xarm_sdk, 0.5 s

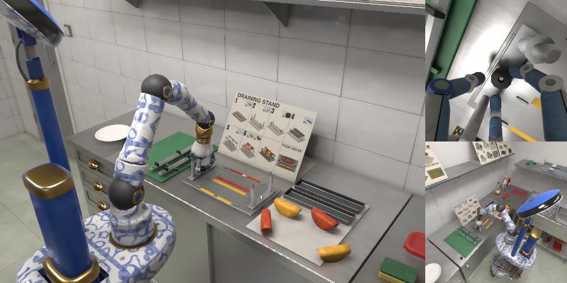R 499 111 938, 2 20 -98, 1 -98 -20, 41, tips 0 -27 146, 33 10 148, -22 11 146. Base. Camera -477 -897 1816, 64 61 -47, 67 -74 -4
arm.set_servo_cartesian([498.6, 111.3, 938.1, -168.7, -1.0, 0.5])
arm.set_gripper_position(244)
arm.move_thumb(0.0, -26.6, 146.3)
arm.move_index(32.7, 9.7, 147.6)
arm.move_middle(-21.6, 11.5, 145.7)
base.move(0.0, 0.0, 0.0)

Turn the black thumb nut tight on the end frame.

arm.set_servo_cartesian([533.8, 116.0, 937.8, -168.7, -0.4, 0.3])
arm.set_gripper_position(214)
arm.move_thumb(0.0, -23.8, 145.9)
arm.move_index(22.5, 12.9, 146.8)
arm.move_middle(-22.6, 12.5, 146.7)
base.move(-0.2, -0.2, -0.1)
